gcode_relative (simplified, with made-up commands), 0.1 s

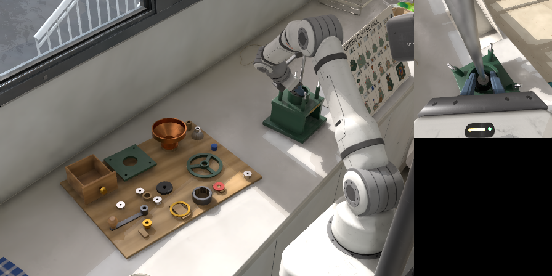R 559 -435 145, -23 -64 -74, -94 34 0, 33. Base. Camera -281 953 1233, 52 -57 -64, -73 -69 2

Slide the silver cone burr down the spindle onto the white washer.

G91 G1 X1.7 Y4.7 Z5.2 A0.0 B0.0 C0.0 S39.4
